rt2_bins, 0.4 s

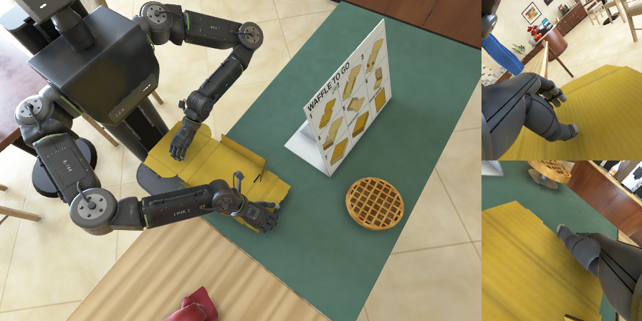R 639 -27 11, -2 17 -99, 99 14 0, 0, tips 54 80 67, 20 68 88, 4 71 93, -11 66 89, -27 58 77. L 266 -15 11, -6 -28 -96, -6 96 -27, 38, tips 13 -14 104, 18 -65 105, 3 -64 105, -11 -65 102, -23 -67 92. Base. Camera 751 -170 826, -31 28 -91, 79 60 -8

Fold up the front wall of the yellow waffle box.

0 128 128 128 128 128 128 255 128 128 128 128 128 128 128 128 128 128 128 128 128 128 128 143 137 138 128 130 140 134 128 128 128 128 128 128 128 128 128 128 128 128 128 128 128 128 128 128
